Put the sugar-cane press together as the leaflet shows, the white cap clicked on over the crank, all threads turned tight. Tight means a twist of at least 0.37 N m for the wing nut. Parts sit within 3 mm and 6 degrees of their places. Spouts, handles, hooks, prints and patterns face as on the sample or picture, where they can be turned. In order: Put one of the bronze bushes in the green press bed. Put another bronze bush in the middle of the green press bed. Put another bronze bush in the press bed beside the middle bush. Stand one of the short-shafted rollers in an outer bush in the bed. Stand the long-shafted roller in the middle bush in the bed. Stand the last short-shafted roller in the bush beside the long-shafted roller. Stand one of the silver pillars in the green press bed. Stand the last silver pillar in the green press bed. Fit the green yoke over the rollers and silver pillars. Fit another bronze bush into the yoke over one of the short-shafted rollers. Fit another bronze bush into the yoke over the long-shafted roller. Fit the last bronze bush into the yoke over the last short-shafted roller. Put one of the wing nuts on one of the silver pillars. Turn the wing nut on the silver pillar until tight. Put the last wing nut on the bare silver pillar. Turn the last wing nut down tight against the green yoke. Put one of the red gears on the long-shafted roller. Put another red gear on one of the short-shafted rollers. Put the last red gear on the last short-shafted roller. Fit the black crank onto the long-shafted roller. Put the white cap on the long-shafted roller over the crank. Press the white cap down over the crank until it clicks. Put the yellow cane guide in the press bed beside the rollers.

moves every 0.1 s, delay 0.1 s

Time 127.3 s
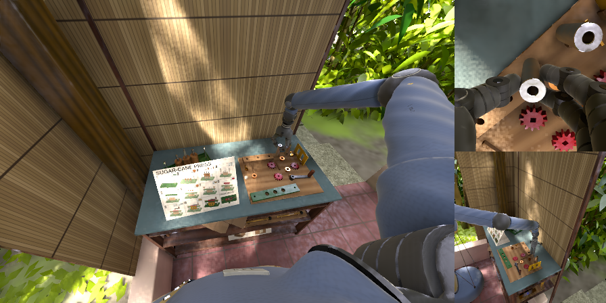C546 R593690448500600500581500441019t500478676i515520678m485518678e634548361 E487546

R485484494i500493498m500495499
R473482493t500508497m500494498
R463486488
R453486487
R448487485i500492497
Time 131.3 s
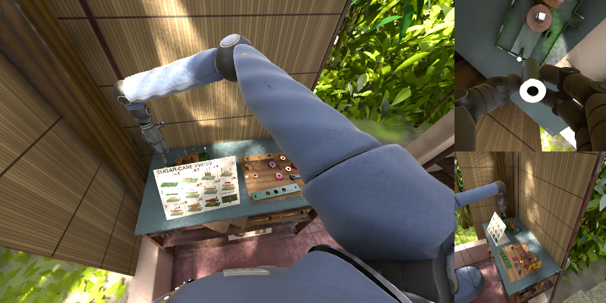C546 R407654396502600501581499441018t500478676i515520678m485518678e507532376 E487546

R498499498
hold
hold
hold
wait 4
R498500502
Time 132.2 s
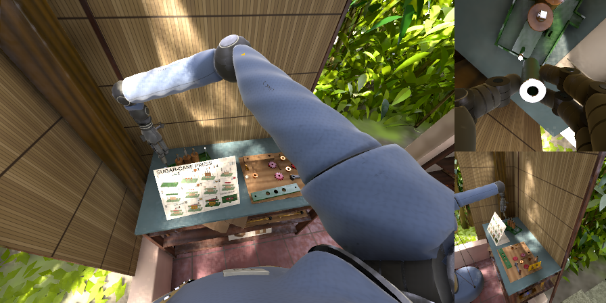C546 R406654396502600501580499441018t500478676i515520678m485518678e506533375 E487546

R496502505
R495503508499500500500
R494503509
R495503507
R497503503500500501500
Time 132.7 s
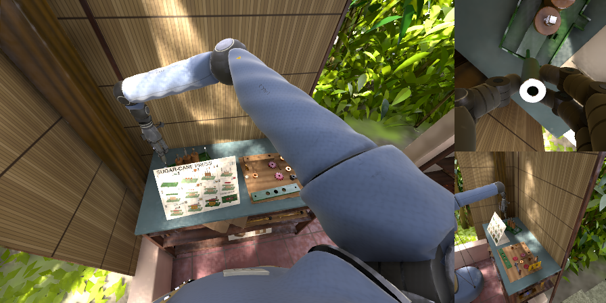C546 R404656400502600500580499441018t500478676i515520678m485518678e503535375 E487546

R499503500
R501504500
R501504499
R500505499
R499509499
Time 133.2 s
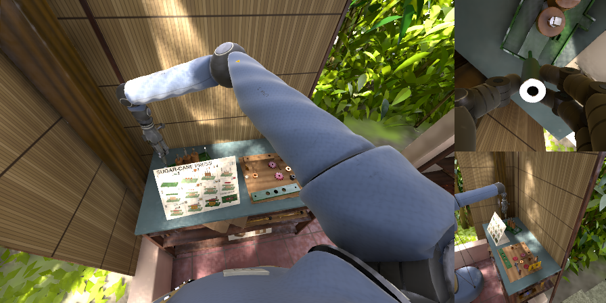C546 R404659401501600500581499441018t500478676i515520678m485518678e503537375 E487546

R499515498
R500520498
R500523498
R500524499
R500525499
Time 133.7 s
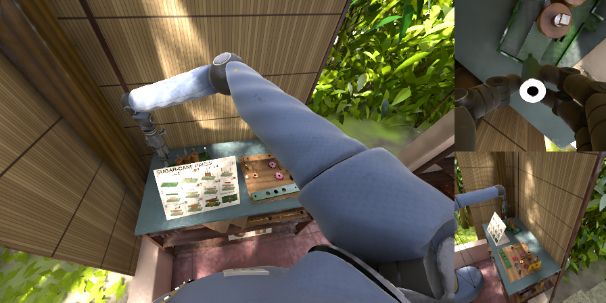C546 R403669401501600500581499441018t500478676i515520678m485518678e502543375 E487546

R500524499
R499524498
R500524498
R500522499
R500519499
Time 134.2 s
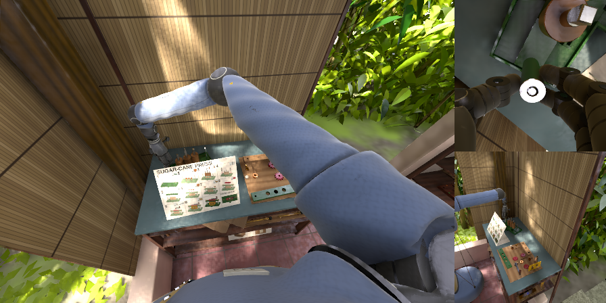C546 R403684401501600500580499441018t500478676i515520678m485518678e500553374 E487546

R500514499
R500508499
R500504498
R500501498
hold
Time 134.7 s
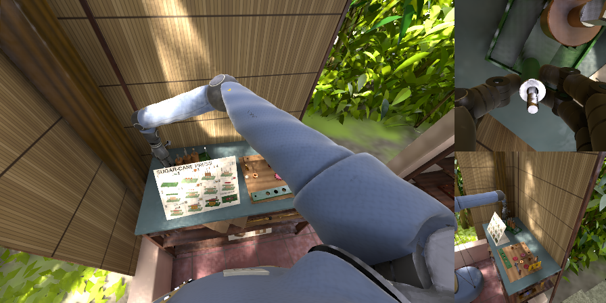C546 R403690401501600500581499441018t500478676i515519678m485518677e499558374 E487546

hold
R500500499t500504499i500496499m500498500
Rt500500501i500499500m500499500
R500500499t500498500i500502500m500502500
Rt500497500i500503500m500503500
Rt500497499i500504500m500504500
Rt500497500i500504500m500504500
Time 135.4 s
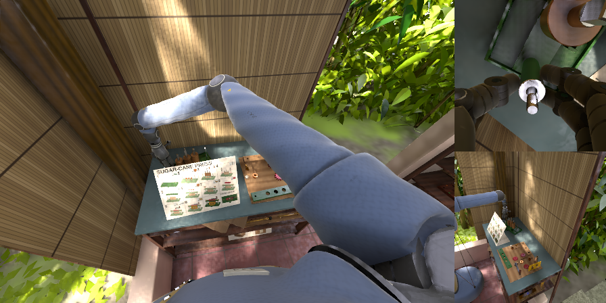C546 R403690401501600500580499441022t500476677i515521678m485519678e498558374 E487546

Rt500498500i500504500m500505500
hold
Rt500499500m500503500
hold
Rt500499500
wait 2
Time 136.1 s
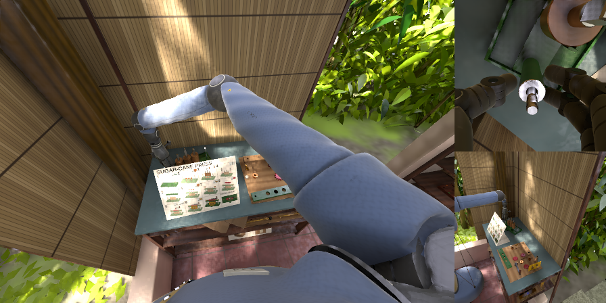C546 R403690401501600500580499441031t500472676i515526678m485526678e499558374 E487546

R500495499
R500489499e497494499
R500481499e498488500
R500474498
R501470498
R502465500i500501500m500501500
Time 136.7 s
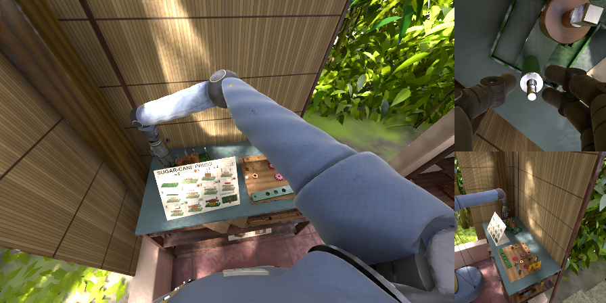C546 R404684401501600500580499441031t500472676i515526678m485526678e500553374 E487546

R510465501
R519465503500501499500
R530466506
R539469508
R546476510499500500500
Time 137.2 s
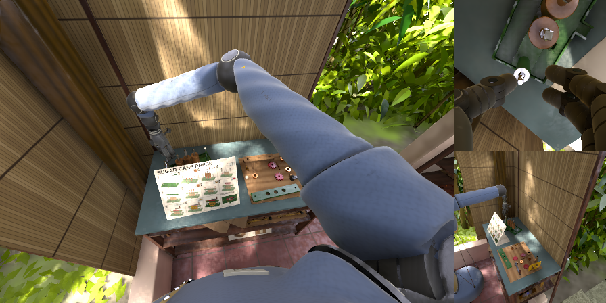C546 R412666403501600501580500440032t500472676i515527678m485527678e510540378 E487546

R550484511499501500500e545487510
R552494512e546493509
R552500512e546498508
R552503511e543499506
R551505511
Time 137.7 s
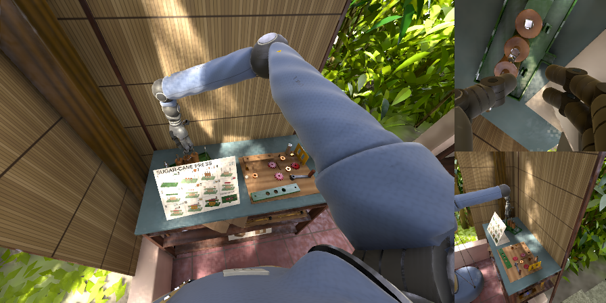C546 R438658410500600500579500439032t500472676i515527678m485527678e536533383 E487546

R551505511
R552505512500501500500
R552506511
R552506511
R552505511e539500497
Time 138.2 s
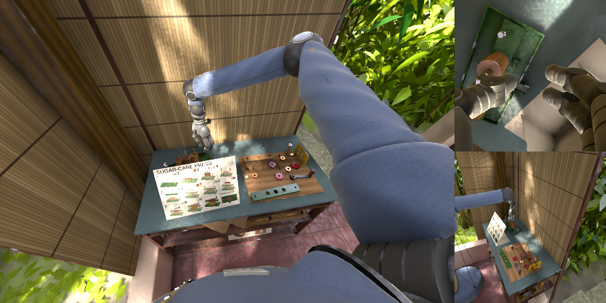C546 R467662416500600500579500439032t500472676i515527678m485527678e562532384 E487546

R552505511
R551505511500501500500
R551506511
R552505512
R552505511500501499500e534502492
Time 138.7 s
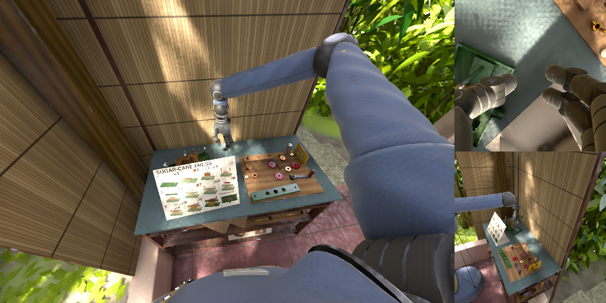C546 R495665423500600500578500438032t500472676i515527678m485527678e585533381 E487546

R552506511e532500491
R551505511
R551505511
R551504512500501500500
R552505511
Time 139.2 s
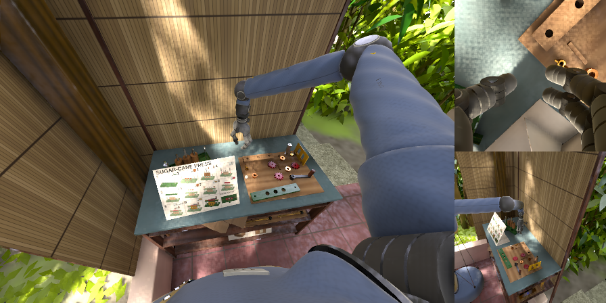C546 R524669430500600500578500437032t500472676i515527678m485527678e605533376 E487546

R552505511e528503488
R552505511e524502489
R551505511501501499500
R551505511
R551505511500501500500e527518487
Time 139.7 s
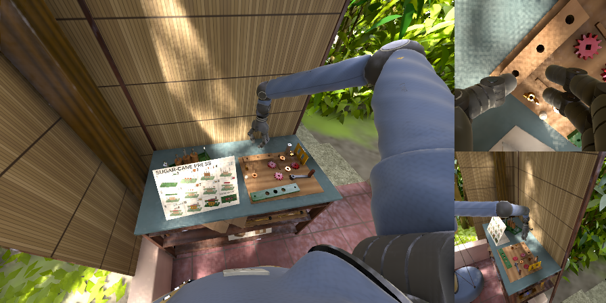C546 R552673437500600500577500436032t500472676i515527678m485527678e620535368 E487546

R552505511e526520487
R553506510
R552505510
R550504511501501499500
R549504511
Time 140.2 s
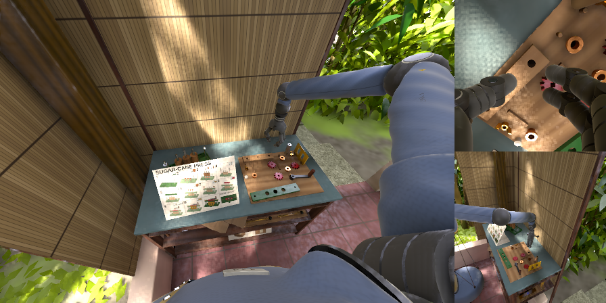C546 R581677444500600499576500436032t500472676i515527678m485527678e634541361 E487546

R547505510e510516494
R543505509e510517494
R537506507500501500500
R526505505
R517505503
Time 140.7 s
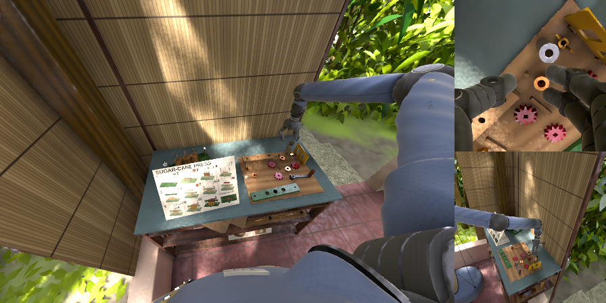C546 R607681450499600500575500434032t500472676i515527678m485527678e640546356 E487546

R511503501
R507501500
R504500500
R502500500
R501499499
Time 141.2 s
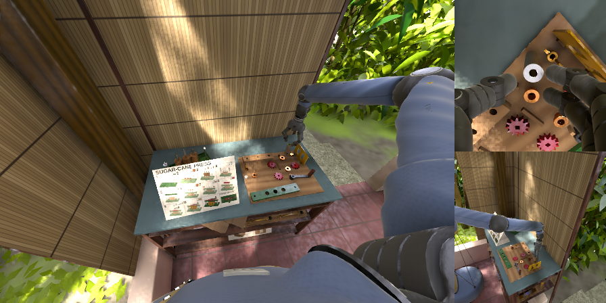C546 R612683451500600500575500434032t500472676i515527678m485527678e641547356 E487546

hold
hold
R499498499
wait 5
R499497498
hold
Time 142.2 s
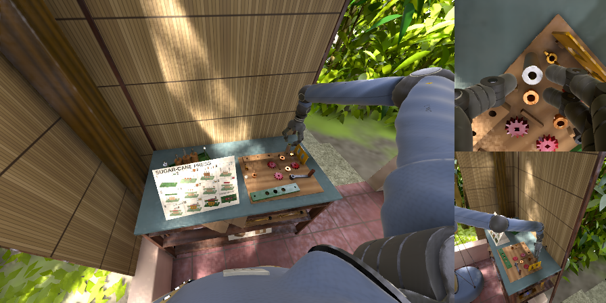C546 R612683451500600500575500434032t500472676i515527678m485527678e641548356 E487546

hold
R499498499
hold
R499500499
R499504499
R500509499
R500514498
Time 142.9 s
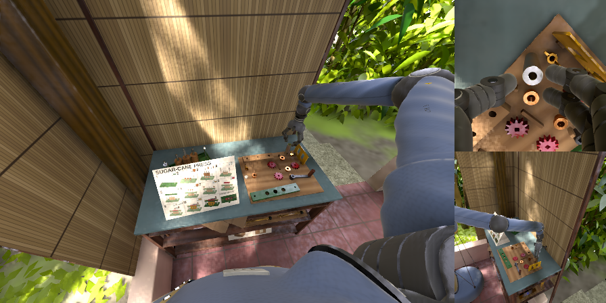C546 R612684452500600500575500434032t500472676i515527678m485527678e640548357 E487546

R500517498
R499516499
R499512499
R499508498
R499503498
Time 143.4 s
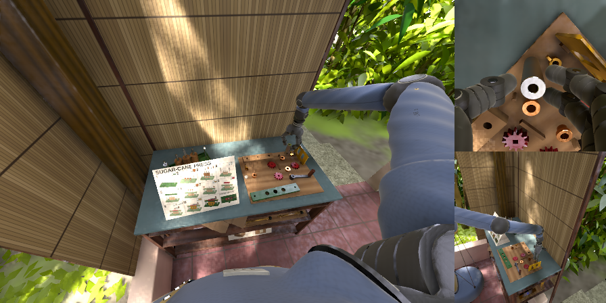C546 R612693452500600500575500434032t500472676i515527678m485527678e638553358 E487546

hold
hold
Rt500504500i500496500m500496500
Rt500505500i500495500
Ri500495500m500496500
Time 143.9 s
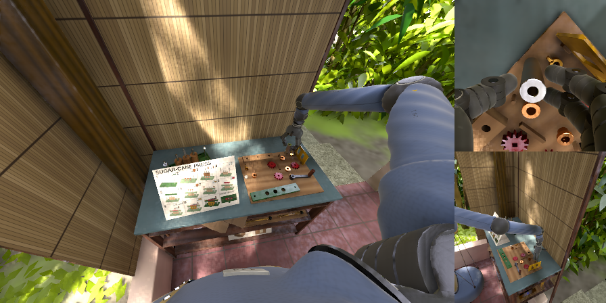C546 R612694452500600500575500434029t500474676i515525678m485525678e638554358 E487546

Rt500505500i500495500m500496500
Rt500505500i500495500m500496500
Rt500499500i500499500m500496500
Rt500499500m500496500
Rt500504499i500497499m500499500
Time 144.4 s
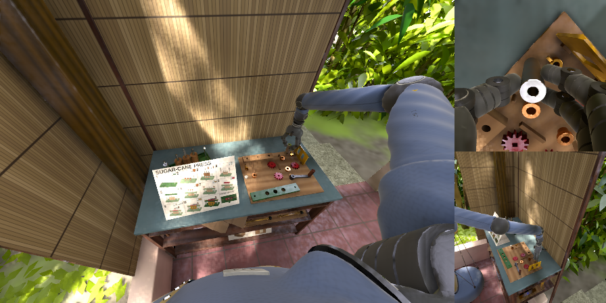C546 R612694452500600500575500434022t500477677i515522678m485520678e639554358 E487546

Rt500508497i500495498m500499499
Rt500508498
Ri500494499m500497499
Ri500494498m500496498
Rt500506498
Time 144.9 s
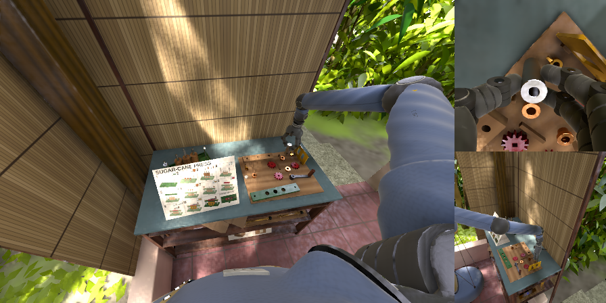C546 R612694452500600500575500434019t500479677i515521678m485520678e638554358 E487546

Rm500495499
Rm500496499
Rt500507497i500494498
R499494499
R499489499
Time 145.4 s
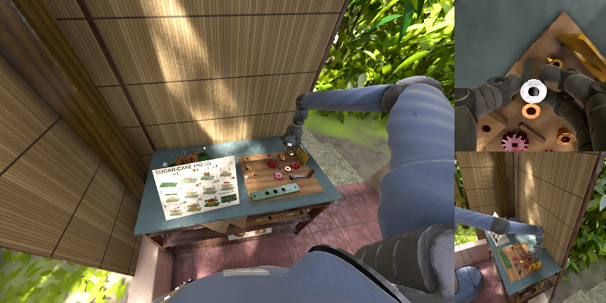C546 R612694451500600500575500434019t500479676i515521678m485520678e638554358 E487546

R499484499i500493498m500495498
R499481498t500507498
R494481498t500508498
R487482497t500509497i500492498m500494498
R476483496e492493506
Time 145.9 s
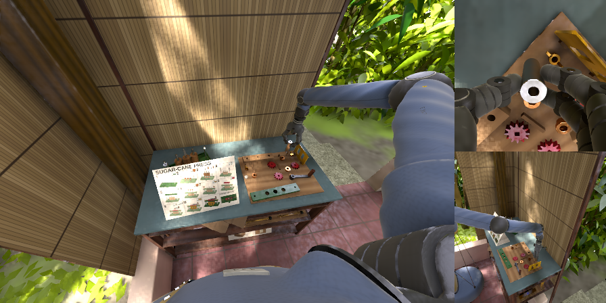C546 R611686451500600500575500434018t500480677i515521678m485520677e640550357 E487546

R466484494e489492508
R456485492
R450484491
R448486490
R447486491
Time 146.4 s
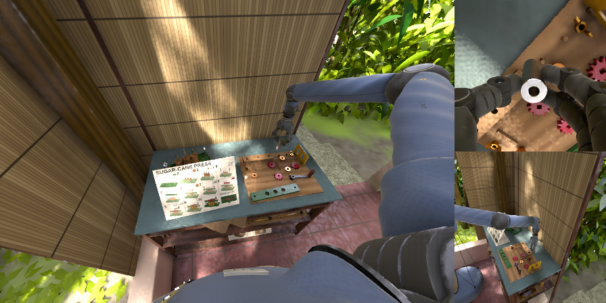C546 R587679448500600500575500434018t500480676i515521678m485520677e635546360 E487546

R448486491
R447486491e476496515
R447486491e475495515
R447487491500500500500e474497515
R447486491e473499515
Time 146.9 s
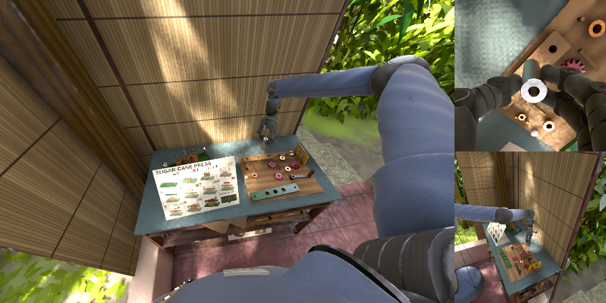C546 R561673444500600500575500434018t500480676i515521678m485520677e627543366 E487546

R447486490e473497514
R447486491
R448487491
R448486491
R447486491
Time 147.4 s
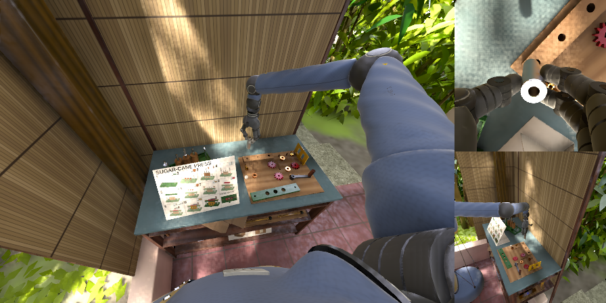C546 R533666439501600500575500434018t500480676i515521678m485520677e612540373 E487546

R447486491
R447487490e464496512
R447487490e463494511
R447486491e462495510
R447486491e456486509
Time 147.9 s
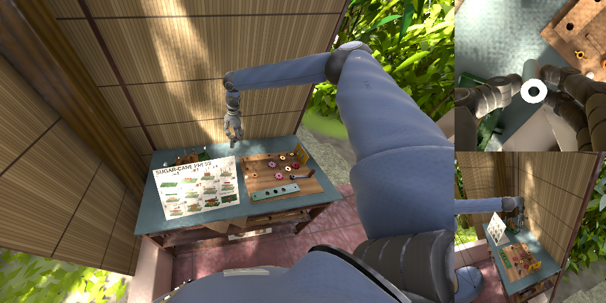C546 R505660435500600500575500434018t500480676i515521678m485520677e594537380 E487546

R447487491e455483507
R448487491
R451489491
R457491492501500501500
R463493493
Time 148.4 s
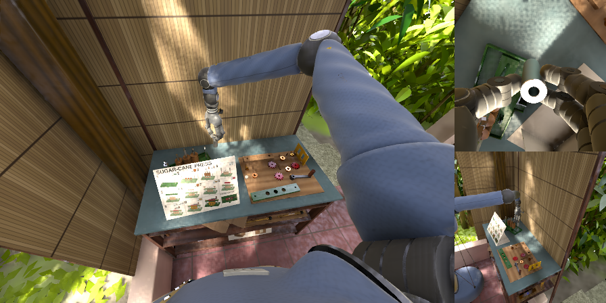C546 R478654431501600500575500434018t500480676i515521678m485520677e571531384 E487546

R473496494
R481499496
R487500497
R491500497
R493499497
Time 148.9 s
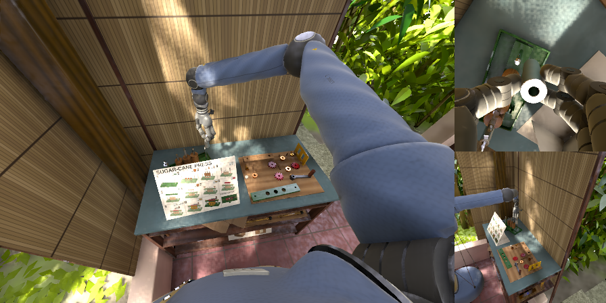C546 R466654429500600501575500434018t500480676i515521678m485520677e561532384 E487546

R495499498
hold
R498499498
hold
hold
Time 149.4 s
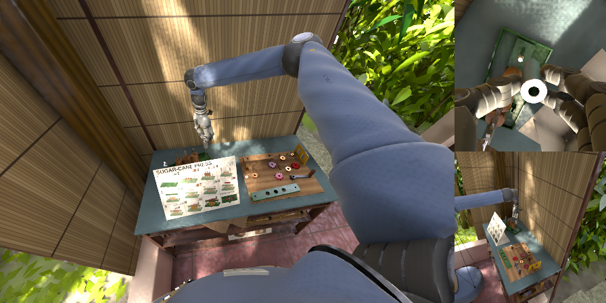C546 R465654428500600501575501434018t500480676i515521678m485520677e559533384 E487546

hold
R497499502500500499500
R495500505
R492502508500500498500
R491503509501500498500
R493503506501500498500
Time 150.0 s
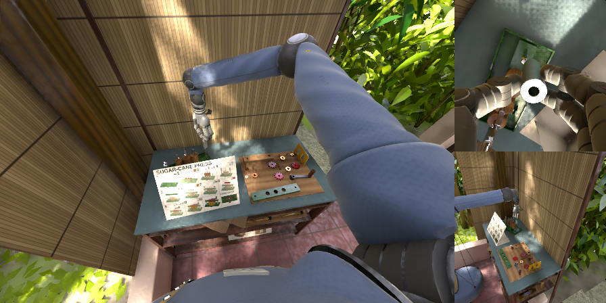C546 R463655431501600500575499434018t500480676i515521678m485520677e554533385 E487546

R497503503
R499503500
R500504499
R500504498
R499505499
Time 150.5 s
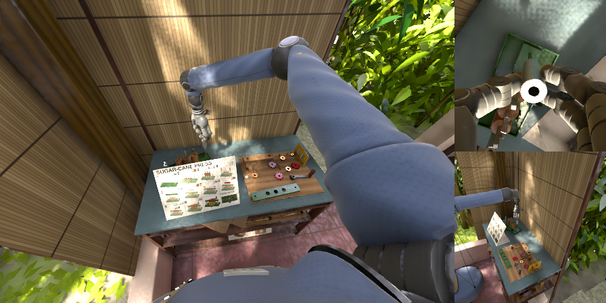C546 R462658433503600501575498434018t500480676i515521678m485520677e550535385 E487546

R498509499e494505500
R499514499e494511501
R499518498e496514501
R500522498
R500525498
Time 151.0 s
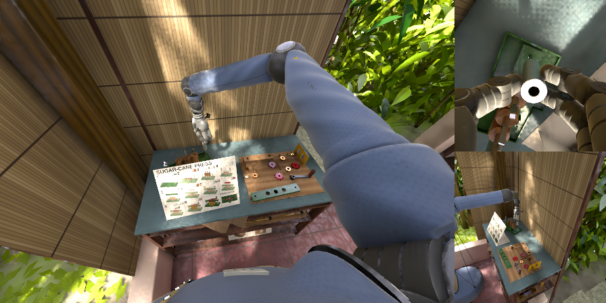C546 R461665434503600501575499434018t500480676i515521678m485520677e549538385 E487546

R499524499
R499524499
R499524498
R499523498t500507498m500496499
R500522498t500508497i500492497m500495499
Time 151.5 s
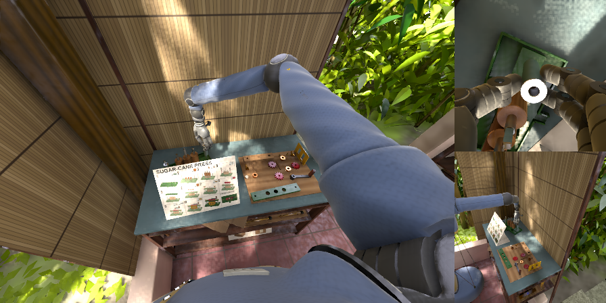C546 R461680433503600501575498434018t500480676i515521678m485520677e546549385 E487546

R500519499
R499514499
R500509498
R500504499
R500500499
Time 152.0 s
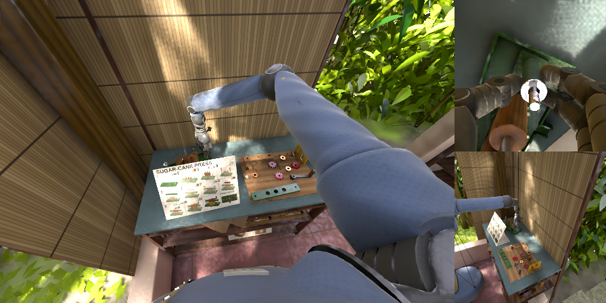C546 R461689433503600501575498434018t500480676i515520678m485520678e545554385 E487546

hold
hold
hold
R499500499t500504499i500496499m500497499
Rt500499500i500499500m500499500
Rt500498500i500501500m500502500
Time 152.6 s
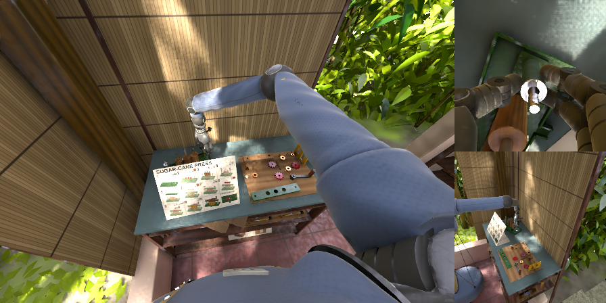C546 R461689434503600501575499434019t500479677i515521678m485520678e545554386 E487546

Rt500497500i500503500m500503500
Rt500497500i500504500m500505500
Rt500495500i500505500m500505500
hold
hold
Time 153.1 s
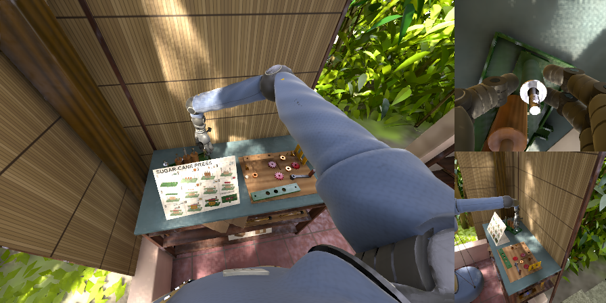C546 R461689433503600501575499434031t500472677i515526678m485526678e545554385 E487546

hold
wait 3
R500494499
R500489499
R499481499
R499475498
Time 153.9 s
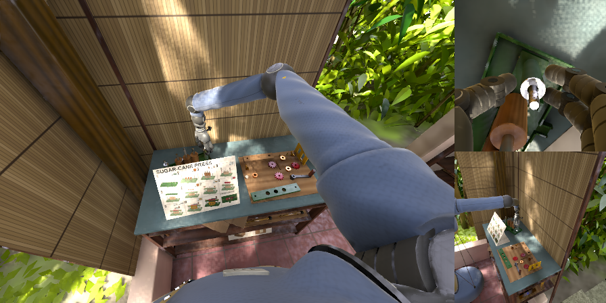C546 R462686434503600501575499434032t500472677i515527678m485526678e546553385 E487546

R499469498
R501467497500501500500t500496500i500504500m500504500
R509469493500503500500t500488500i500512500m500513500e513483500
R520474488499505500500t500485500i500514500m500515500e523485500
R534482485499506500500t500489500e538488499
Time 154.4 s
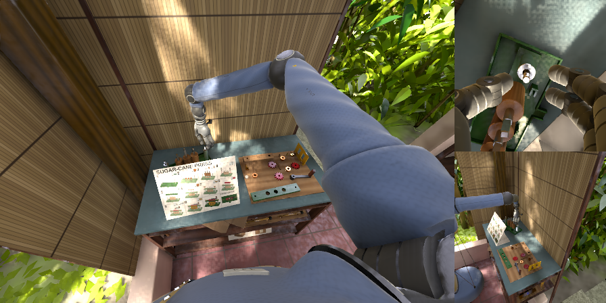C546 R465672432503600502573499432047t500465677i515534679m485534678e551544386 E487546

R545493481499507500500
R549500481500507500500
R549506482500506500500
R548510481499506500500
R548511480499506500500
